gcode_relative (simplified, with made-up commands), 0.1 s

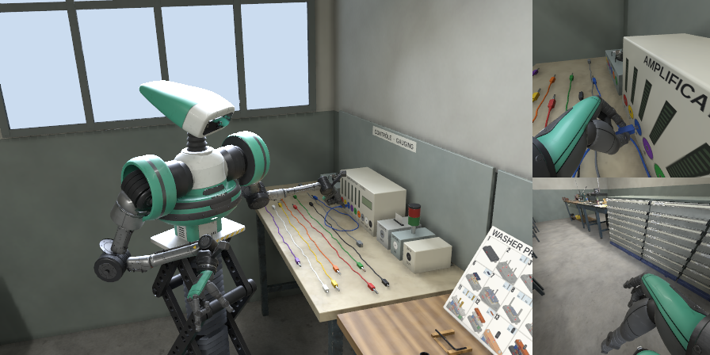R 277 -196 91, 60 0 -80, -1 -100 -1, 72, tips 15 -12 123, 15 106 124, 6 43 74, -10 40 66, -22 39 60. L 8 833 58, 32 49 -81, 84 -54 0, 1, tips 15 -36 124, 16 -59 126, 7 -44 67, -9 -40 59, -21 -40 53. Base. Camera 1170 -859 850, -67 68 -30, 72 69 -5

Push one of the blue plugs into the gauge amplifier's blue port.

T1 G91 G1 X0.0 Y0.0 Z0.0 A0.0 B0.0 C0.0 S71.5
T2 G91 G1 X1.4 Y1.1 Z-0.1 A-0.5 B-0.5 C1.0 S0.0
T2 M100 (thumb) 1.9 -7.5 -7.0
T2 M100 (index) 2.5 7.1 -8.0
T2 M100 (middle) 0.0 -0.1 -1.8
T2 M100 (ring) -0.9 -0.9 -1.1
